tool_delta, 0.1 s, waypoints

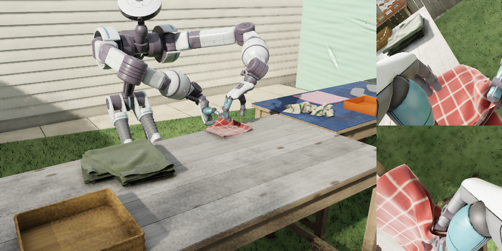R 172 566 1678, 78 5 -63, -3 100 3, 0, tips 16 41 151, 29 54 152, 6 57 153. L 222 505 1589, 0 100 0, 83 0 55, 75, tips 21 -10 153, 30 -105 155, 6 -106 155. Base. Camera 1383, -1 33 94, 100 2 0

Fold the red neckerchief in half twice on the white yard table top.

R501500500500499500500t508524491i499487493m501495498 L508475514500500500499t500500500i500500500m500501500 B500500500
